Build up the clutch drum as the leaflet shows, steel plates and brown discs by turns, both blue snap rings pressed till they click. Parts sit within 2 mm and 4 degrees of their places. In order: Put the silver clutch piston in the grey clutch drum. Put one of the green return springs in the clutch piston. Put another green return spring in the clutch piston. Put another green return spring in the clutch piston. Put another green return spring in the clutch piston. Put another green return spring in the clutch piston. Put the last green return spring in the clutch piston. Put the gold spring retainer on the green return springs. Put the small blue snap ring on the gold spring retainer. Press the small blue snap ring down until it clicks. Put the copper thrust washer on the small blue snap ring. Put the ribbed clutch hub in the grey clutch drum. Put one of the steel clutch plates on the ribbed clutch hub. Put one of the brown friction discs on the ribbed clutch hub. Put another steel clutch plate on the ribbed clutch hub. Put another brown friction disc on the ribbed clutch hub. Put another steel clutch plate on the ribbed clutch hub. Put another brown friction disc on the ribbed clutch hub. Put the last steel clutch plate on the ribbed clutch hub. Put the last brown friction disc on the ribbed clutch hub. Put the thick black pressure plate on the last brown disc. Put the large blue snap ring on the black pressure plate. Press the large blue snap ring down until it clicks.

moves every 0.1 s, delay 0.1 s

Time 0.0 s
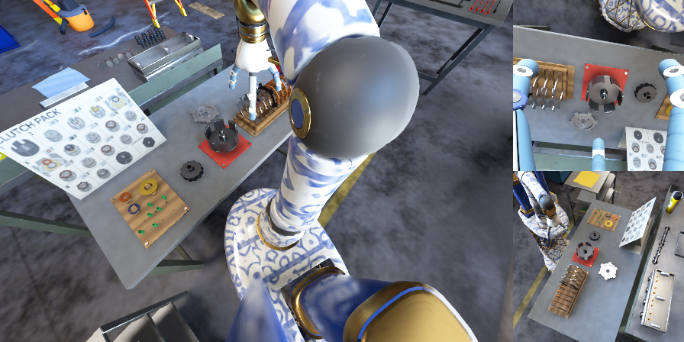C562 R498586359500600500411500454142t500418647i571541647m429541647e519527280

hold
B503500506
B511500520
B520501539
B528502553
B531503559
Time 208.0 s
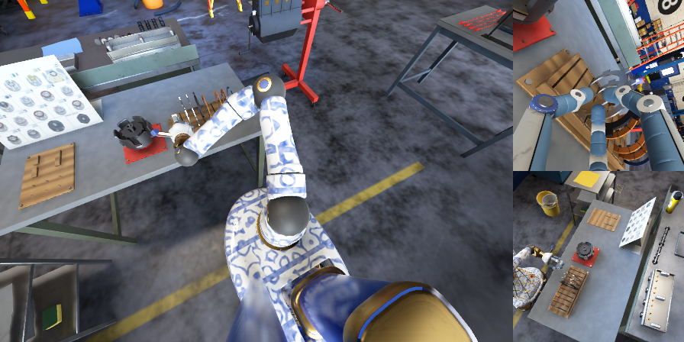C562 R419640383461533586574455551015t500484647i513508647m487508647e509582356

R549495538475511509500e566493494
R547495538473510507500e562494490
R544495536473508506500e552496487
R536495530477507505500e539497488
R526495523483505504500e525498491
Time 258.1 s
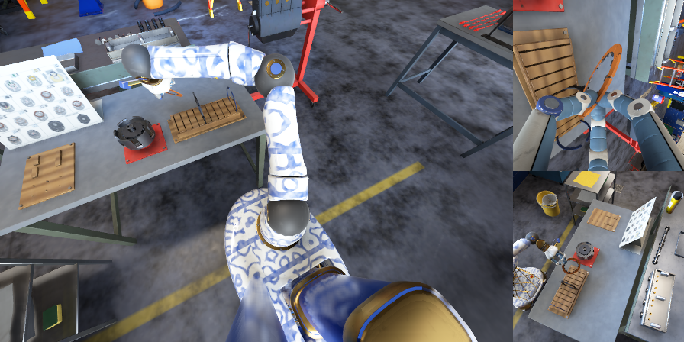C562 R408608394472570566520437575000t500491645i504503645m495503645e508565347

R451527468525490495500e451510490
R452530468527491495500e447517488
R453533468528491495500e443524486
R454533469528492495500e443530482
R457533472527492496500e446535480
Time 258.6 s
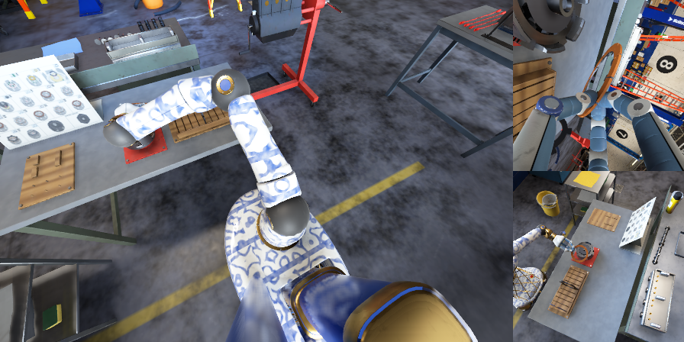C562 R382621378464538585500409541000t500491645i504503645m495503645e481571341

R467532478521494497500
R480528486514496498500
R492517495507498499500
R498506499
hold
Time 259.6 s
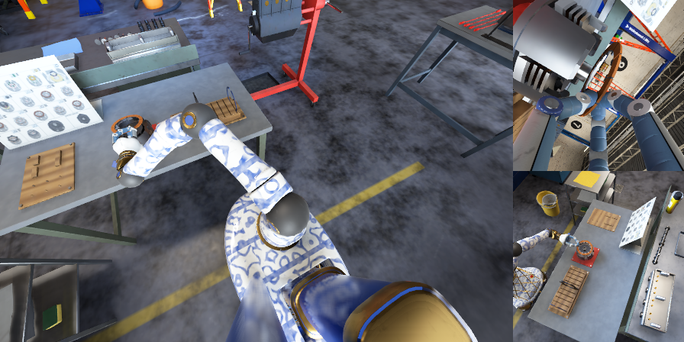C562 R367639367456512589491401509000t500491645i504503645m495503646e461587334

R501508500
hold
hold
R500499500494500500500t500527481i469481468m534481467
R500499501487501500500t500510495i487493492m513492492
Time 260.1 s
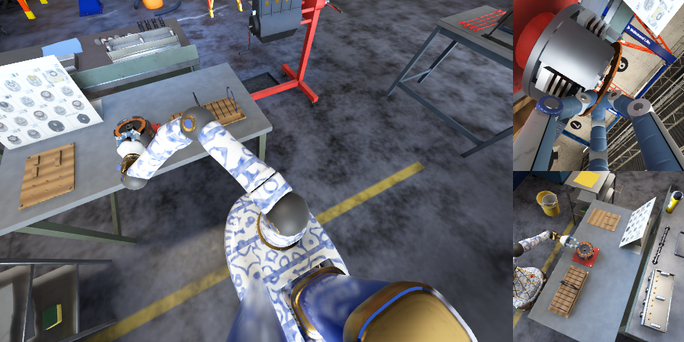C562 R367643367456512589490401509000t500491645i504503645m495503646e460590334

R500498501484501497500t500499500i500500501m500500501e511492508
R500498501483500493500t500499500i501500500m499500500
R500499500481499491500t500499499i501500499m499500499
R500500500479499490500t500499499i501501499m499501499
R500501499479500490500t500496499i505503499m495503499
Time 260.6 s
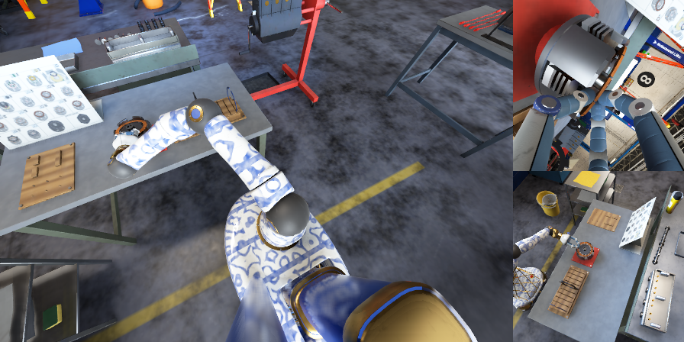C562 R367644368460540582482408536003t500487646i506504646m493504647e465585337

R500501500479500490500t500494500i508504500m493504500e505501504
R500500499479499490500t500493500m493504500
R500498500480499491500t500494500
R500493499i503501501
R502489497499500499500t500501500
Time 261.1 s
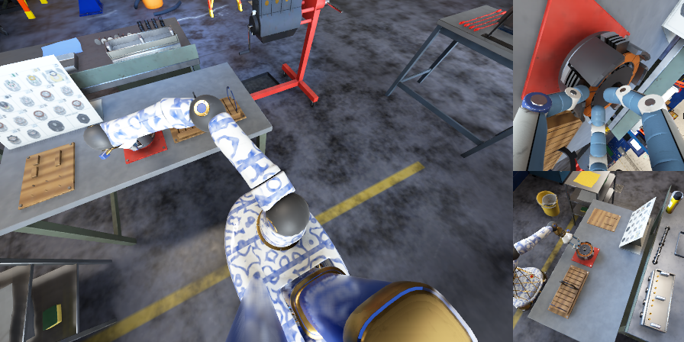C563 R367645367470574560467433567020t500478646i514508646m485508646e467585338

R505486492507500503500t500504500
R507487488510500505500
R505491491507500504500t500503500
hold
R500500500
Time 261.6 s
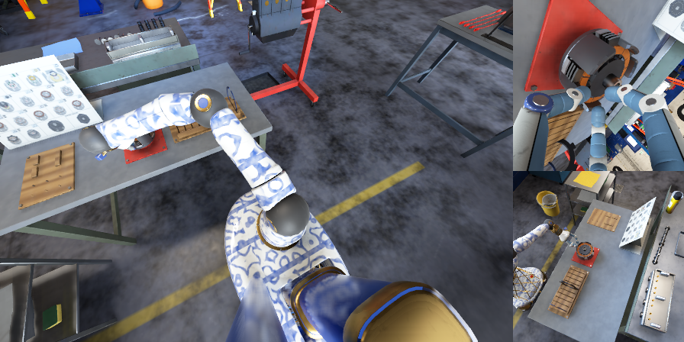C562 R369639363467568565470427561020t500481646i515508646m484509646e469579338

hold
R501499499500501500500t500498500i502501500m499501500
R503497500496506504500
R507494501492511508500
R520493509489517512500e516498512
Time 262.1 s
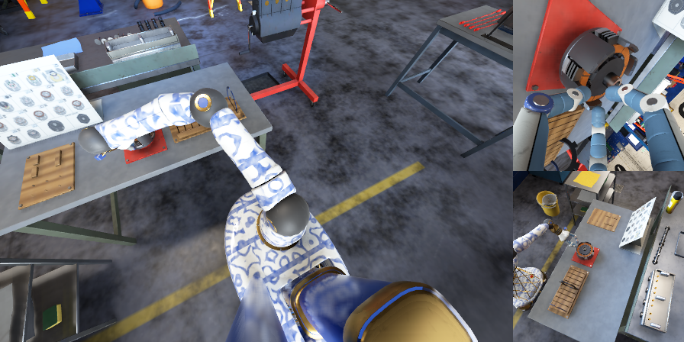C562 R370638363468569565474428564022t500481646i516509646m484509646e470579337

R532493517487521514500e528497519
R541494524485523515500e537495522
R545494527485523515500e542494521
R548494530486523514500e545494519
R548494531486524514500e546497517
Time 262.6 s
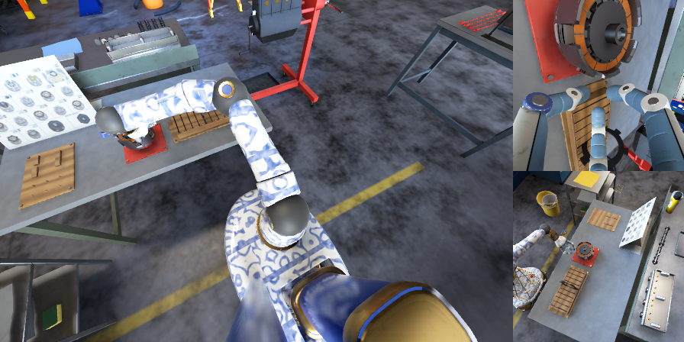C562 R387635372472576559518444581023t500480646i517509646m484510646e485577346

R549495532486524514500e546499515
R550496533487524513500e547500512
R551495534487524512500e545501509
R551495534488524512500e544503507
R549496534489523511500e541504504
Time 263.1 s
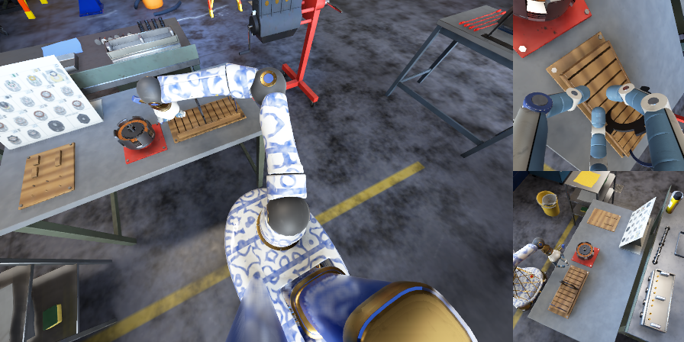C562 R413633389476583550564474572023t500480646i517509646m484510646e510576354

R546497532489521510500e536505502
R539497527491518508500e529505501
R530498520494514506500
R516499511497508503500
hold
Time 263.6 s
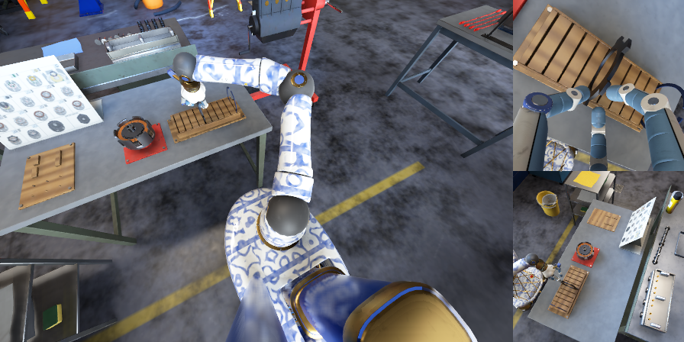C563 R435632404478587544588498547023t500480646i517509646m483510646e528578355

hold
hold
R496509506
R492518512
R491522514
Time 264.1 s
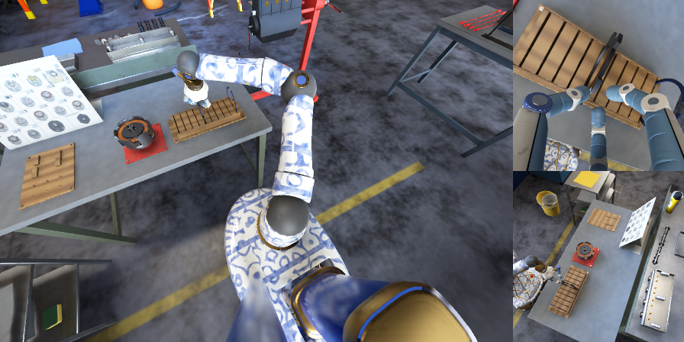C562 R436633406479588544589499545023t500480646i517509646m484510646e528579355

R495519511
R498512505
R499504502
hold
hold
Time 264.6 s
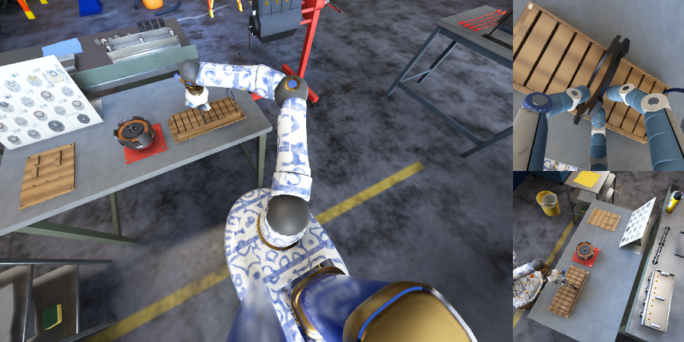C563 R434641410479588543589499545023t500480646i517509646m483510646e525584357

Rt500502500i498499500m502499500
Rt500504500i496498500m504498500
Ri496498500
Rt500504500i496498500m504498500
Rt500504500i496498500m504497500
Rt500504500i496498500m504497500
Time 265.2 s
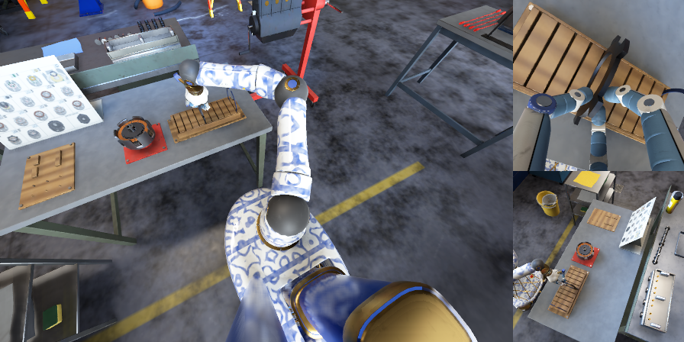C562 R434641410479588544589499545015t500484646i513508647m487508646e525584357

Rt500504500i496498500m504497500
Rt500499500i495497500m500499500
Ri495497500
Ri495496499m499500499
Rt500508497i491494494m510494495
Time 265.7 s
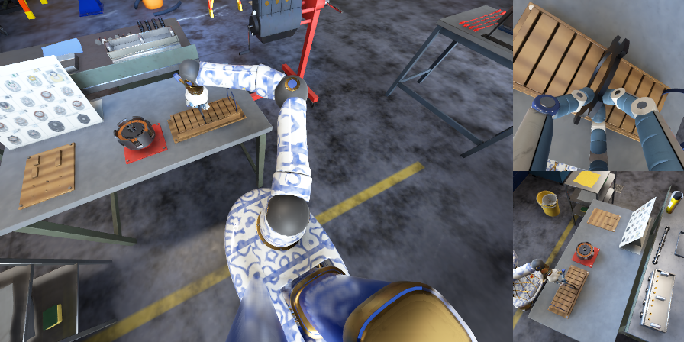C562 R434641410479588544589499545008t500485647i508505648m490506647e525583357

Rt500523487i475485478m528484479
Rt500535475i464478459m538478461
Rt500536471i462477453m539478455
Rt500535472i463477454m538478456
hold
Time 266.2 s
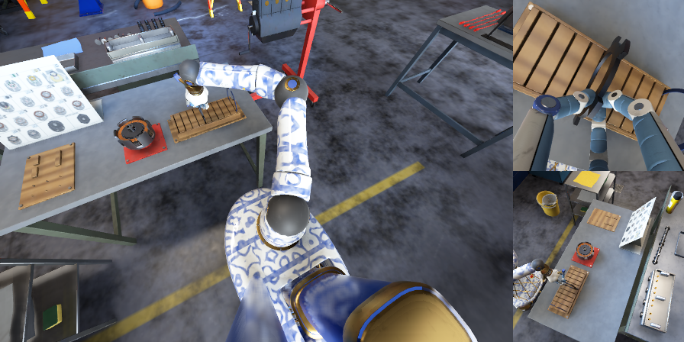C563 R434641410479588543589499545000t500488645i504504645m494504644e525584357

Rt500534473
hold
hold
R500490500
R500480499
R499476498501499499500e498492497
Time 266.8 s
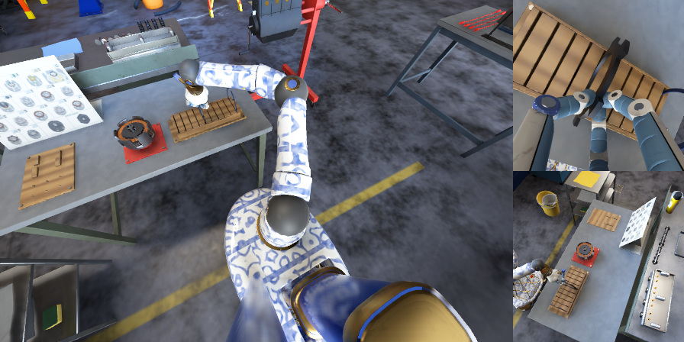C563 R434640410479588543589499545000t500489645i504504645m495504644e525583357

R497477496502497499500m536478458
R490481490506490496500
R481484481511483493500i463477455
R473487475514478490500
R468489472515476489500
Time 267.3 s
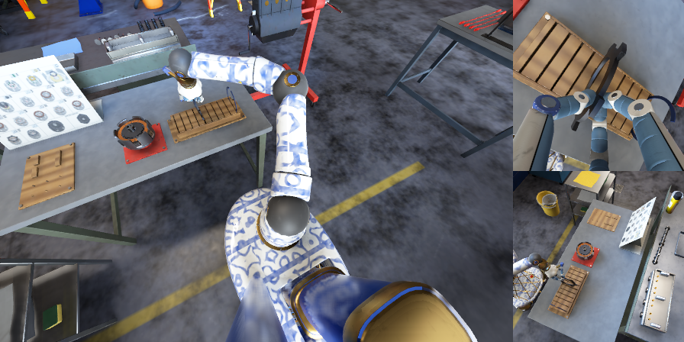C563 R429629406478585548582490557000t500489645i503504645m496504644e523577355

R464492470515474487500e477491495
R462494469515474486500e471494495
R460496470515476485500e466493493
R458497469516477485500e461493490
R457499469519479485500e459494488
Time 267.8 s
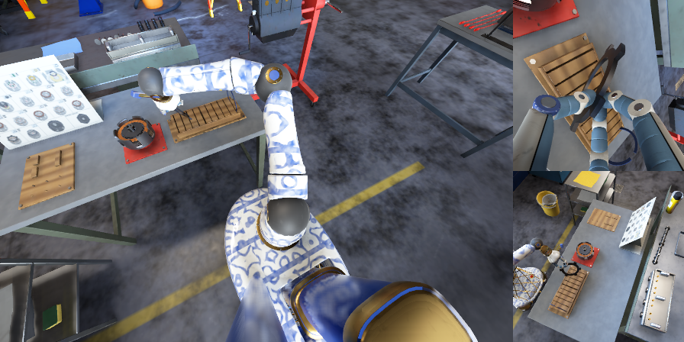C563 R410625391473577558542455579000t500489645i503504645m496504644e509572351

R457502471522482487500e457496485
R458505474526485490500t500534474e456498483
R460508476529488493500e456504483
R462509478531490495500e454510482
R465510481531492497500e455516481
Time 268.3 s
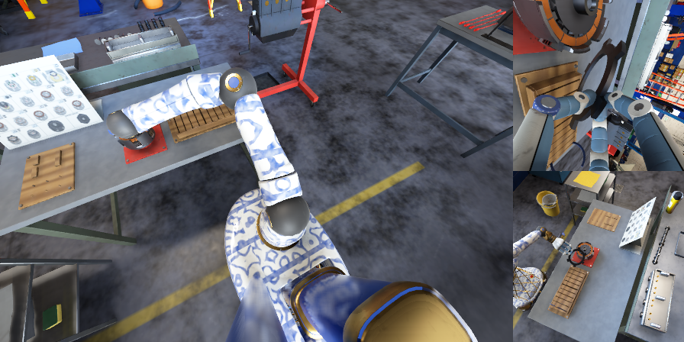C563 R387627378468554577505419559000t500489645i504504645m496504644e486571344

R466510483531493499500e456522481
R468511485530494499500e458526480
R475515487524495500500e466528484
R483518491517496500500i463476454
R492512497509498500500
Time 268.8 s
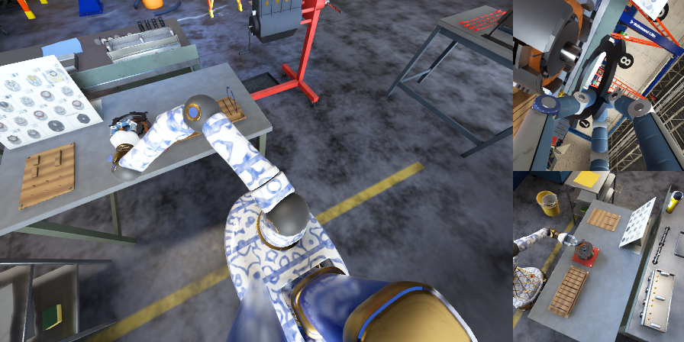C562 R369632369458511590496401510000t500489645i503505645m497505644e464583334

R498504499
R501500500501500501500m536477457
hold
hold
R502502500504497501500t500533475
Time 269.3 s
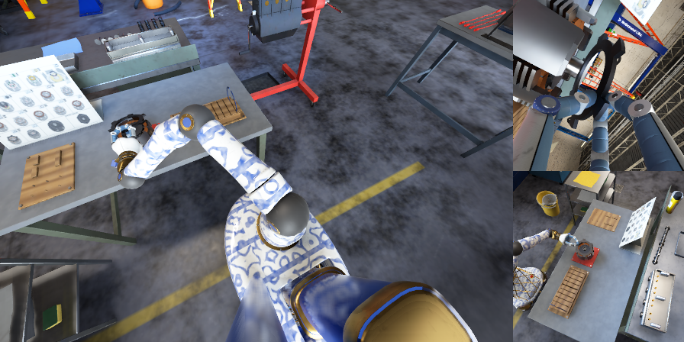C563 R367635367456504590496400503000t500490644i503505645m496505644e460587332

R502505500506495503500
R502508500507494504500
R501509500506495503500t500533474
R501510500504497502500
R501511500
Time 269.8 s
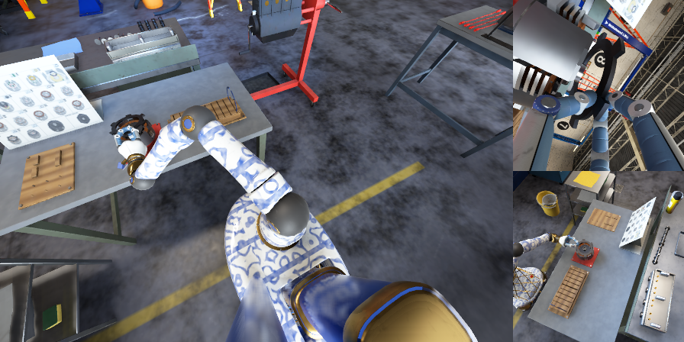C563 R367638367449495586500400494000t500490644i503505645m496505644e461589334

hold
R501501500501500500500
R501499500
Rt500532475
R500500500499501500500t500532476m535476458
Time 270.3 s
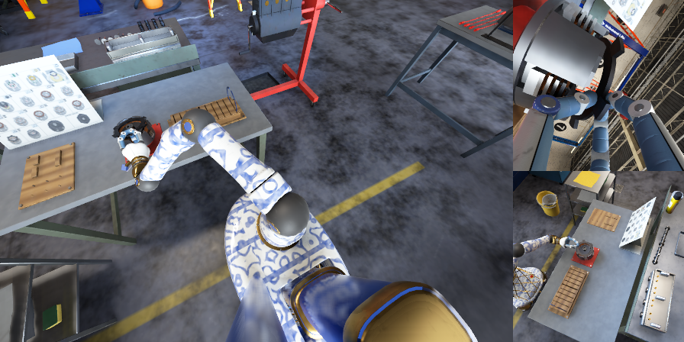C562 R367641367448494585501400493000t500490644i504505646m497506644e460592334

R500499500495505499500t500524484i471480469m527481472
R500499499491508498500t500506497i492493491m507493493
R500499498488506496500t500492502i510503500m490503501
R501500497486502494500t500490502i513504501m487504502
R502500497484500493500t500491502
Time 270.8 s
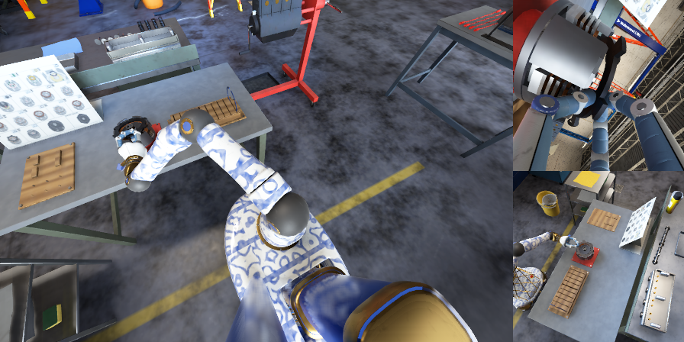C562 R367642367455506589497400505003t500487645i506505645m494506644e460590333

R502502496483500492500e511489507
R502502494484500492500e511491507
R503503494485499493500
R504505492487499493500t500503499
R504506490489500494500t500503500
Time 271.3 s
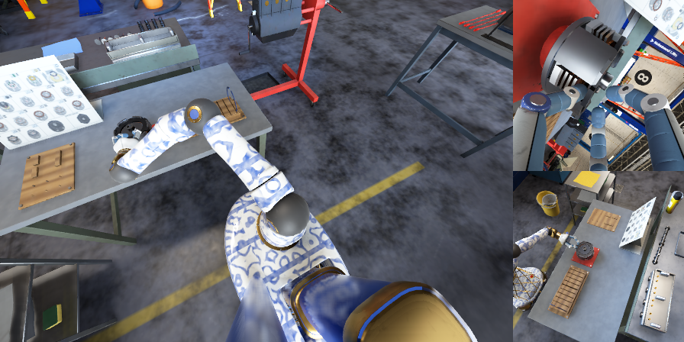C562 R368644365459537583484407533025t500477647i516509646m483510646e465584336

R505501488493500497500
R506496489
R505496493
R501498497
hold
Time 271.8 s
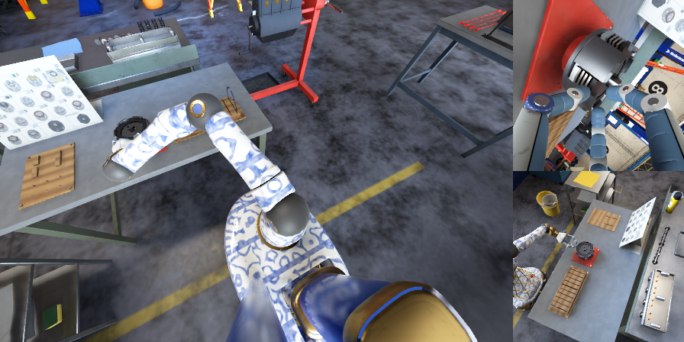C562 R371645360461547579479412542023t500480647i517509646m483510646e467581336

hold
R504498500499503507500t500502499i499499500m501499500
R511497500499506515500t500505498i495497498m505497498
R527499506499507522500t500502499i499500500m501499500e520502517
R542501513500507527500t500505498i495497497m506497497e532504526
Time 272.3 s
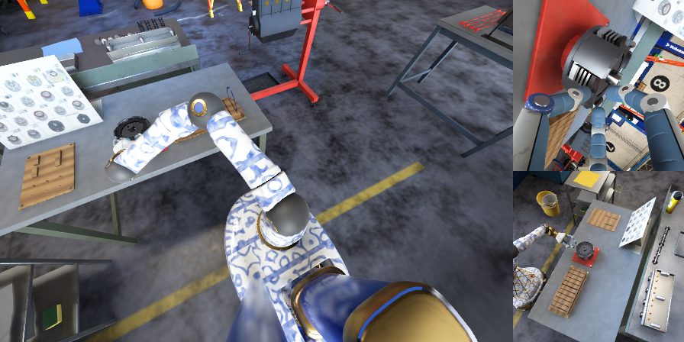C562 R373644359459544580490411544020t500482646i515509646m484509646e468581337

R553503519501506529500t500499501i502501501m499501501e539506529
R557504520501505529500e540508527
R559506521501505529500e540513525
R559506522501506528500i501501501e540518523
R558506523501505527500t500499500e542520521
